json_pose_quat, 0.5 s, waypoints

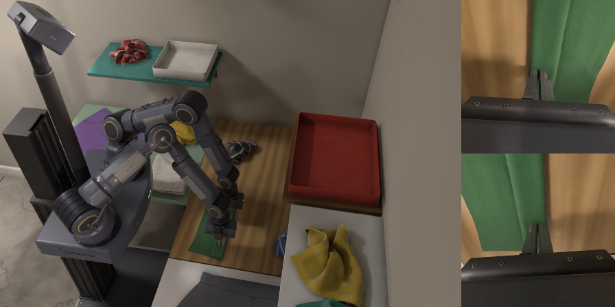R 468 -20 775, 0 0 -100, 100 -6 0, 3. L 475 115 775, 0 0 -100, -100 6 0, 3. Base. Camera 681 -927 2154, -13 70 -70, 99 16 -2
{"right": {"position": [0.468, -0.020, 0.775], "rotation": [0.002, 0.727, 0.687, 0.000], "gripper": 0.003}, "left": {"position": [0.475, 0.115, 0.775], "rotation": [0.001, -0.686, 0.728, -0.001], "gripper": 0.003}, "base": [0.000, 0.000, 0.000]}

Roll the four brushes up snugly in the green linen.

{"right": {"position": [0.447, -0.020, 0.773], "rotation": [-0.004, 0.726, 0.687, -0.006], "gripper": 0.007}, "left": {"position": [0.455, 0.116, 0.773], "rotation": [-0.006, -0.686, 0.728, 0.005], "gripper": 0.007}}
